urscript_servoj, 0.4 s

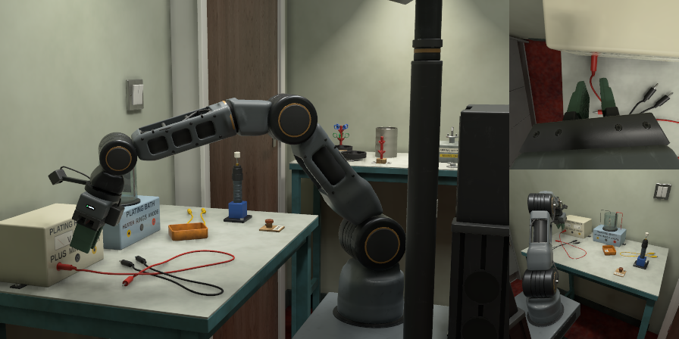R joints -34 29 77 -9 52 22, 559 306 85, 38 11 -92, 28 -96 0, 21. Torso joints 345. Base. Camera -193 1319 416, 36 -92 -16, -93 -36 -1
servoj([-0.5888, 0.5001, 1.3510, -0.1532, 0.9112, 0.3807])
rq_move(199)
set_torso([0.345])
set_base([0.000, 0.000, 0.0000])

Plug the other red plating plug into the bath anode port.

servoj([-0.5062, 0.3435, 1.5259, 0.1372, 0.8916, -0.3326])
set_base([0.000, 0.000, -0.0002])
